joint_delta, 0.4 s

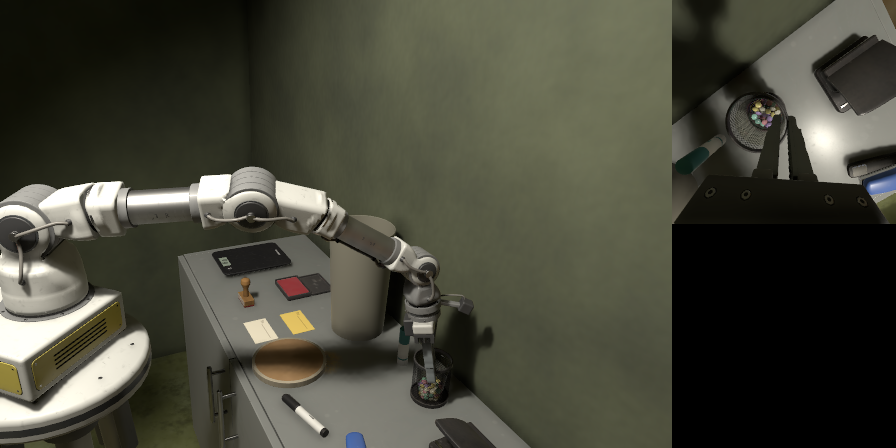R joints 69 78 15 45 -24 49 -147, 320 -642 86, 2 -20 -98, -100 -8 0, 9. Torso joints 417. Camera -599 -723 783, 88 28 -38, 32 -95 3

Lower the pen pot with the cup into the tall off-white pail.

R504449500548501505506498
